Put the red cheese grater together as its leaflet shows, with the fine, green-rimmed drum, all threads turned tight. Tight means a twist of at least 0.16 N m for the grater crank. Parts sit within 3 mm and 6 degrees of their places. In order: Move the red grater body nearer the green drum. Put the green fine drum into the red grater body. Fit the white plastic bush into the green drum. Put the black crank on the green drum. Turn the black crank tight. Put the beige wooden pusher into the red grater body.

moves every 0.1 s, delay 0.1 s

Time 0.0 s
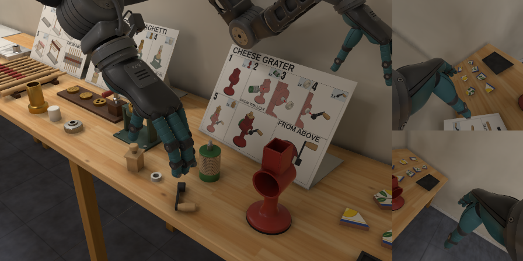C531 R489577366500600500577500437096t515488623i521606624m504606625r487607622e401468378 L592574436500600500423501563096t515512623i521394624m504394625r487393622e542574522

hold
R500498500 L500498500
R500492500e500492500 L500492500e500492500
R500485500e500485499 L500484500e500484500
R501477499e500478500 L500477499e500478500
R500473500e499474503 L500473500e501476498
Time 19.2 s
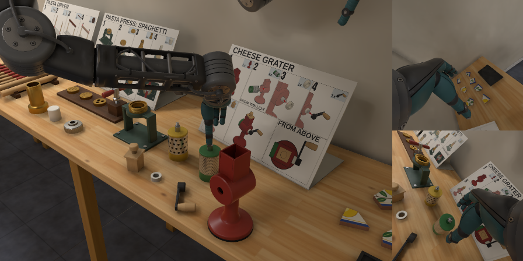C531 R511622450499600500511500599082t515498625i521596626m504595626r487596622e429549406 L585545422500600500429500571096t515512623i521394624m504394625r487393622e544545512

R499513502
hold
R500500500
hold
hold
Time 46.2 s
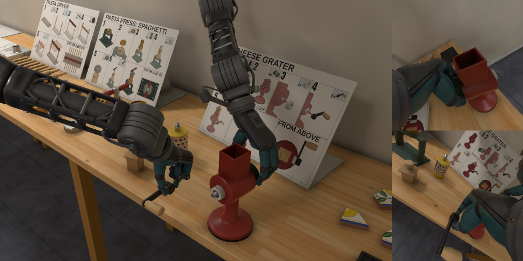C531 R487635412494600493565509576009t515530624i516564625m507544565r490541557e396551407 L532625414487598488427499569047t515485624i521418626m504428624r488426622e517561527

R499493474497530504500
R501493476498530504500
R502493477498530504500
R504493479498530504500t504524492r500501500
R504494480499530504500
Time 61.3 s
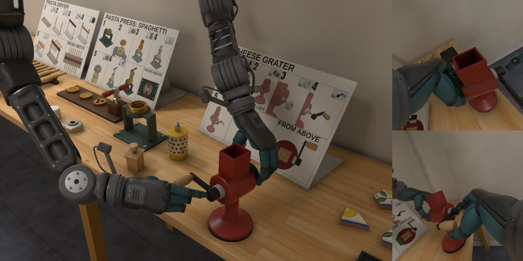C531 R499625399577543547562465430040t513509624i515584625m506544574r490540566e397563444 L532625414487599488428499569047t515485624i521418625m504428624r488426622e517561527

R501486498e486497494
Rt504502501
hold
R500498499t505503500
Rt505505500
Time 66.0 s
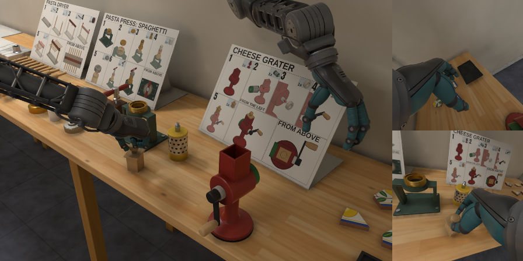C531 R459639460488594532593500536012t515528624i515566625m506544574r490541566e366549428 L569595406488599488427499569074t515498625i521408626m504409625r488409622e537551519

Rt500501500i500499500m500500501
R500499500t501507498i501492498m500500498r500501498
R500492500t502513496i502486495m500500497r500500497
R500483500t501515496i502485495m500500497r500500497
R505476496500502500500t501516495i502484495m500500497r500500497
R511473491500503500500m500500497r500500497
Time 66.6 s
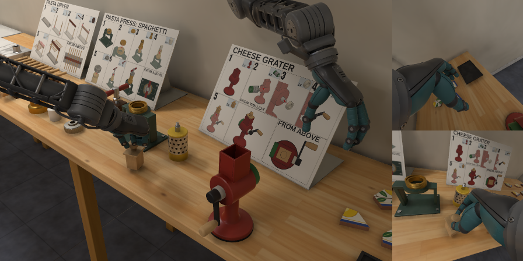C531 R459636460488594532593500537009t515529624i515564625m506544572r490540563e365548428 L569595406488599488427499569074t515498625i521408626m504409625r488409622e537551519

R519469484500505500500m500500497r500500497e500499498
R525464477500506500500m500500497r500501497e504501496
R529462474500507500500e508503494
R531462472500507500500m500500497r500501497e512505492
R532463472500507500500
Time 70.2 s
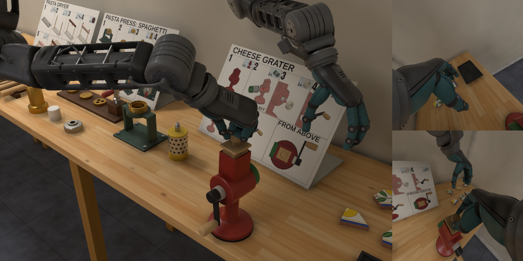C531 R523596405507593535599497486009t515530624i515564625m506545563r490543555e408557414 L569595406488599488427499569074t515498625i521408626m504409625r488409622e537551519

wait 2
Rt501512497i502488496
R500498499t501504499i501496499
R500490498t500499500i500501500
R499481496t500497500i500503500
R497474493t500495500i500505500
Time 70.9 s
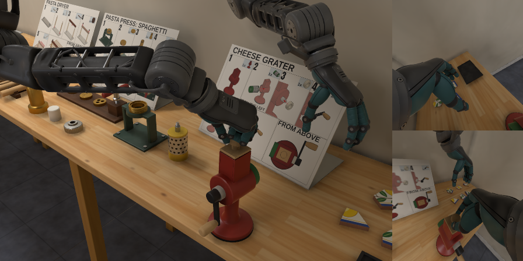C531 R523597405507594535599498486011t515529624i515565625m506545563r490543555e408557414 L569595406488599488427499569074t515498625i521408626m504409625r488409622e537551519

R492474490t500483500i500517500m500499505r500498505
R481478482t500483500i500517500m500498507r500499505
R471485474t500487500m500498507r500499505
R464493470m500500506r500499506
R464499471
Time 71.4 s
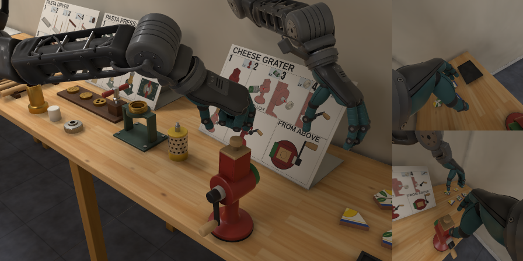C531 R516586398508594534599497485036t515512624i515583625m506543570r490542560e402554409 L569595406488598488427499569074t515498625i521408626m504409625r488409622e537551519

R470502476m500501503r500499504e478494497
R479503483
R489503492
hold
R500500500
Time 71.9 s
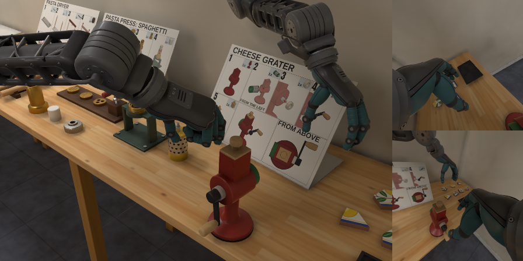C531 R502586387508594535599497486039t515510624i515584625m506544574r490540566e392551407 L569595406488598488427499569074t515498625i521408626m504409625r488409622e537551519

hold
hold
hold
hold
hold
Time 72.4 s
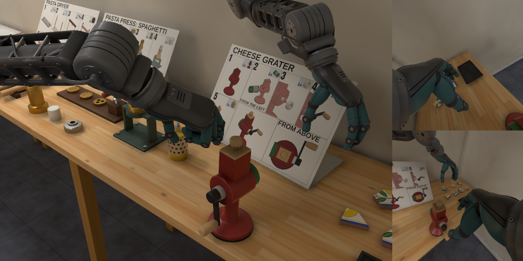C531 R502586387507594535599497486039t515510624i515584625m506544574r490540566e392551407 L569595406488599488427499569074t515498625i521408626m504409625r488409622e537551519

hold
hold
hold
hold
hold
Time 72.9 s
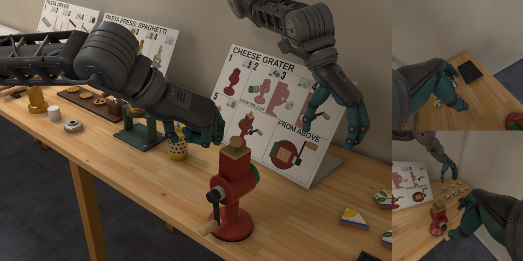C531 R502586387507594535599497486039t515510624i515584625m506544574r490540566e392551407 L569595406488599488427499569074t515498625i521408626m504409625r488409622e537551519

done
